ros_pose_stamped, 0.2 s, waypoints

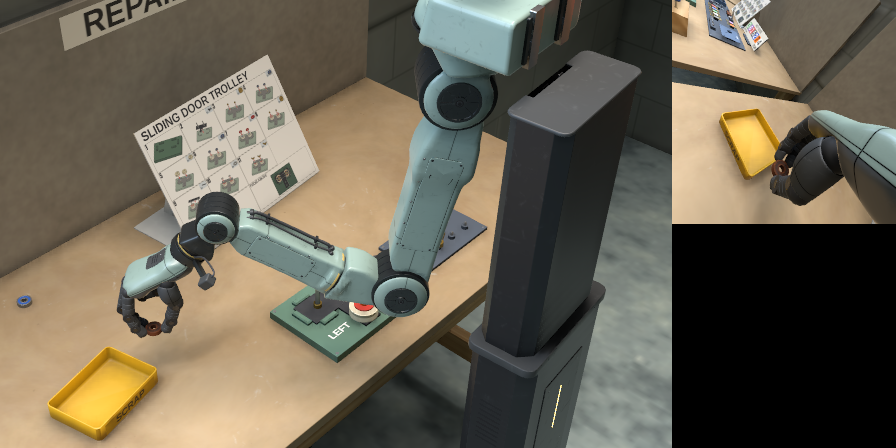R 460 332 124, 1 1 -100, 78 63 2, 22, tips 19 34 149, 31 75 150, 8 76 150, -14 52 67. Base. Camera -604 1168 1390, 48 -62 -62, -78 -62 1
pose: {position: {x: 0.4597, y: 0.3316, z: 0.1236}, orientation: {x: 0.430, y: 0.903, z: 0.007, w: 0.004}}
gripper: {position: 0.0225}
thumb: {thumb_x: 0.0194, thumb_y: 0.0342, thumb_z: 0.1485}
index: {index_x: 0.0307, index_y: 0.0754, index_z: 0.1500}
middle: {middle_x: 0.0083, middle_y: 0.0760, middle_z: 0.1497}
ring: {ring_x: -0.0139, ring_y: 0.0517, ring_z: 0.0674}
base: {forward: 0.0000, left: 0.0000, turn_left: 0.000}

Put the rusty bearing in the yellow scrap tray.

pose: {position: {x: 0.4595, y: 0.3316, z: 0.1240}, orientation: {x: 0.430, y: 0.903, z: 0.008, w: 0.004}}
gripper: {position: 0.0077}
thumb: {thumb_x: 0.0211, thumb_y: 0.0428, thumb_z: 0.1465}
index: {index_x: 0.0299, index_y: 0.0704, index_z: 0.1488}
middle: {middle_x: 0.0082, middle_y: 0.0726, middle_z: 0.1486}
ring: {ring_x: -0.0138, ring_y: 0.0515, ring_z: 0.0674}
base: {forward: 0.0256, left: 0.0009, turn_left: 0.075}
